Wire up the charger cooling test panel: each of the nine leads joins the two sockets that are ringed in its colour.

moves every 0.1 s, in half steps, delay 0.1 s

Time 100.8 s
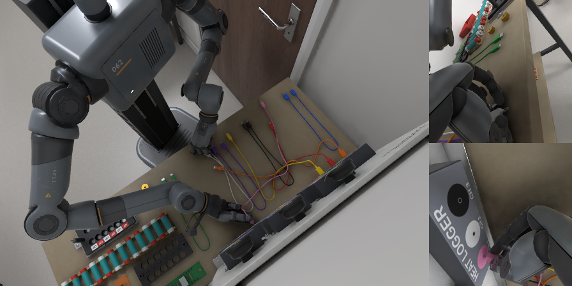C570 R511716260598501481500600502002t516536623i524555625m506555624r487542557e382665259 L473731324512598482549509587006t518469607i525437609m506456575r487460566e485699440

hold
Lt499502502
hold
hold
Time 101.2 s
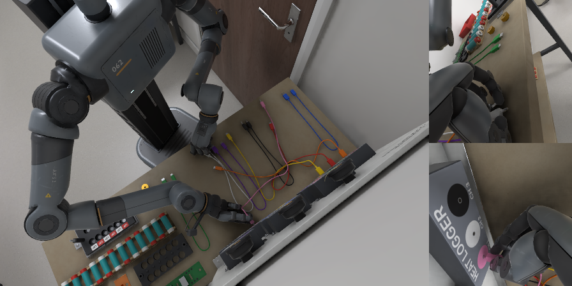C570 R511716260598501481500600502002t516536623i524555625m506555624r487542557e382665259 L473731324512598482549509587007t517470607i525437609m506456575r487460566e485699440

hold
R505498496
R508494488t508544473i498472486m500477486r500501499
R514492479t508546471i498471485m500476485 Lt500503502
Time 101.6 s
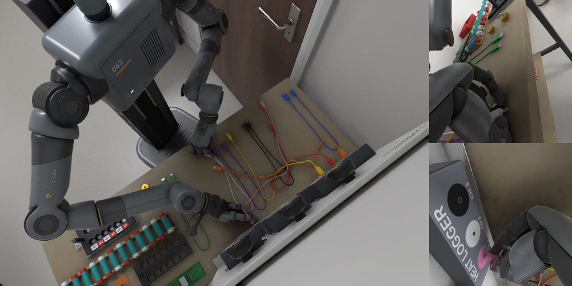C570 R511716260598501481499600502002t516536623i524555625m506555624r487542557e382665259 L473731324513598482549509587007t517470608i525437609m506456575r487460566e485699440

R519490472t509547470m500475484
R521486468i498470484
R520486471
hold
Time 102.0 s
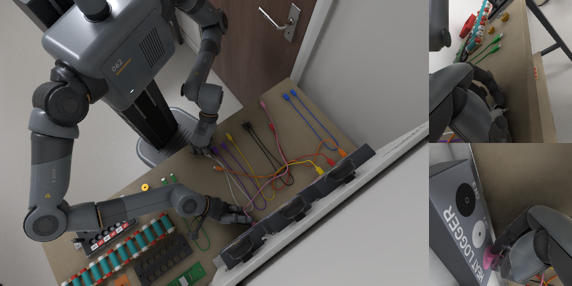C570 R512716259598502482499600503001t515537623i524555626m506555625r486543556e384663258 L473731325513598482549510587007t517470608i525437609m506456575r487460566e485699440

R510492484
R503496498
R501500504
R499502506 Lt500502501
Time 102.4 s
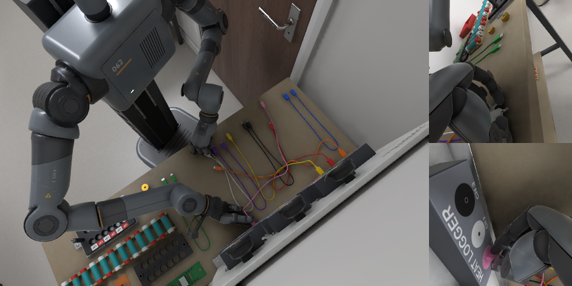C570 R512716259598501481499600502002t515537623i524555626m506555625r486543556e383663258 L474730324512598482549510587007t518471608i525437609m506456575r487460566e485699440

R499502506
hold
hold
hold
L503506498t499501501
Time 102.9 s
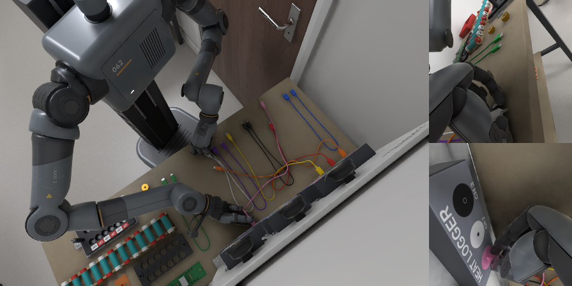C570 R512716259598501480500600501002t516537623i524555626m506555625r486543556e383665258 L474731324512598482549509587008t518471608i525437609m506456575r487460566e485699440

L506506495
L509506493
L508504494t499500501
L505504496
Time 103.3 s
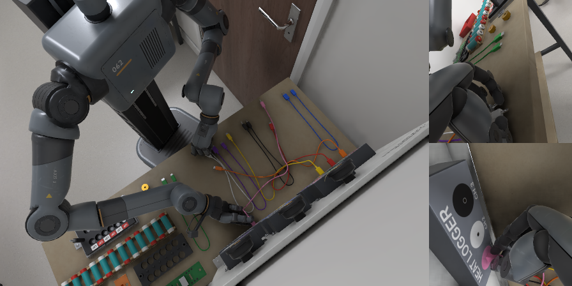C570 R512716259598501480500600501002t516537623i524555626m506555625r486543556e383665258 L474731323512598482549509587007t518471607i525437609m506456575r487460566e486699439

hold
L503504500
Lt499501502
hold
